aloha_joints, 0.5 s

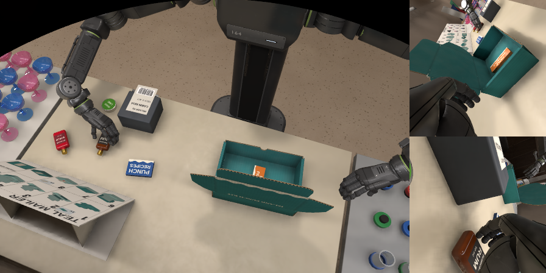R joints 57 67 -72 69 132 -61 -125, 538 -398 18, 47 8 -88, -12 99 3, 66, tips 13 0 105, 17 79 106, 3 79 105, -10 79 103, -23 79 90. L joints 102 80 -107 89 130 -56 -85, 516 392 153, 32 0 -95, -26 96 -9, 62, tips 13 -3 104, 18 -77 105, 3 -77 105, -10 -77 102, -23 -78 91. Torso joints 692. Base. Camera 900 115 942, -45 -18 -87, -33 94 -2
[1.784, 1.389, -1.872, 1.556, 2.272, -0.974, -1.476, 0.76, 0.013, -0.003, 0.104, 0.018, -0.077, 0.105, 0.003, -0.077, 0.105, -0.010, -0.077, 0.102, -0.023, -0.078, 0.091, 1.003, 1.169, -1.258, 1.199, 2.298, -1.062, -2.185, 0.82, 0.013, 0.000, 0.105, 0.017, 0.079, 0.106, 0.003, 0.079, 0.105, -0.010, 0.079, 0.103, -0.023, 0.079, 0.090, 0.692, 0.000, 0.000, 0.000]

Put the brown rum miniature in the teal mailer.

[1.784, 1.388, -1.872, 1.555, 2.273, -0.974, -1.476, 0.77, 0.012, -0.003, 0.105, 0.018, -0.077, 0.105, 0.004, -0.077, 0.105, -0.011, -0.077, 0.102, -0.023, -0.078, 0.090, 1.003, 1.169, -1.259, 1.200, 2.297, -1.062, -2.184, 0.64, 0.013, 0.008, 0.105, 0.018, 0.074, 0.106, 0.004, 0.069, 0.106, -0.010, 0.072, 0.103, -0.023, 0.064, 0.092, 0.692, 0.000, 0.000, 0.000]
